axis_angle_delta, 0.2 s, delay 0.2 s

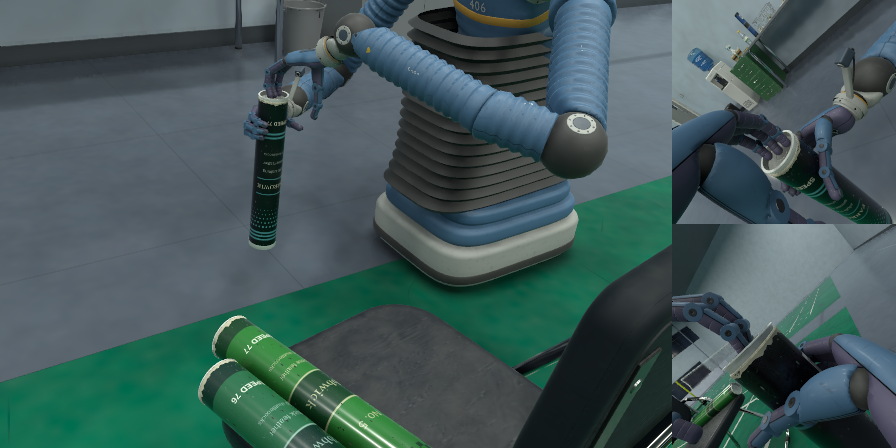R 691 -10 498, 17 98 2, 98 -17 4, 67, tips 11 1 144, 22 84 143, 6 82 142, -11 88 137. L 666 7 558, 12 -21 -97, -42 88 -24, 92, tips 15 12 142, 23 -95 142, 6 -94 142, -10 -96 138. Camera 1385 1251 1080, -49 -71 -50, -84 53 7

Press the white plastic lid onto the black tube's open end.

right position: 0.0 0.0 0.0; rotation: -0.96 -0.23 -0.15 0.4; gripper: 5.2; thumb: 0.1 1.1 0.1; index: 0.0 -0.9 -0.1; middle: 0.1 -0.2 -0.1; ring: 0.0 -0.2 0.0
left position: 0.0 0.0 -0.1; rotation: 0.85 0.50 0.16 0.7; gripper: 9.0; thumb: 0.0 -0.1 0.0; index: 0.0 0.1 -0.1; middle: -0.1 0.2 0.1; ring: 0.0 0.0 0.0
